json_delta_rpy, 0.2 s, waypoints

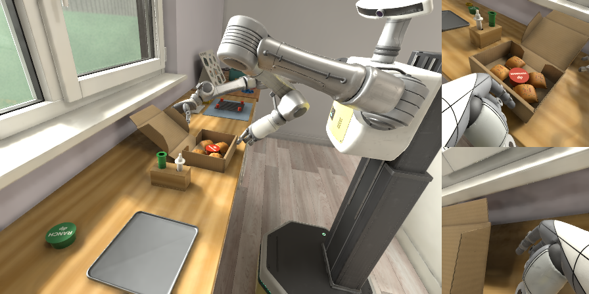R 769 -82 44, -9 79 -61, 99 0 -14, 53, tips 11 4 134, 16 99 135, 7 47 80, -11 44 71. L 436 -17 67, 37 -56 -74, -60 -75 27, 52, tips 11 -4 134, 16 -97 135, 6 -47 81, -11 -43 71. Base. Camera 400 825 468, 15 -86 -48, -98 -21 7

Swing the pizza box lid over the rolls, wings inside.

{"right": {"position": {"x": 1.1, "y": 6.2, "z": -7.0}, "rotation": {"roll": 1.1, "pitch": -1.8, "yaw": 0.0}, "thumb": {"thumb_x": -0.2, "thumb_y": -0.2, "thumb_z": 0.0}, "index": {"index_x": 0.0, "index_y": -0.1, "index_z": 0.0}, "middle": {"middle_x": 0.0, "middle_y": 0.0, "middle_z": 0.1}, "ring": {"ring_x": 0.0, "ring_y": 0.1, "ring_z": -0.1}}, "left": {"position": {"x": 1.5, "y": -0.8, "z": 0.3}, "thumb": {"thumb_x": -0.3, "thumb_y": 0.0, "thumb_z": -0.1}, "index": {"index_x": -0.4, "index_y": -0.1, "index_z": -0.4}, "middle": {"middle_x": 0.0, "middle_y": 0.0, "middle_z": -0.6}, "ring": {"ring_x": 0.0, "ring_y": -0.2, "ring_z": -0.2}}, "base": {"forward": 0.1, "left": 0.0, "turn_left": 0.0}}
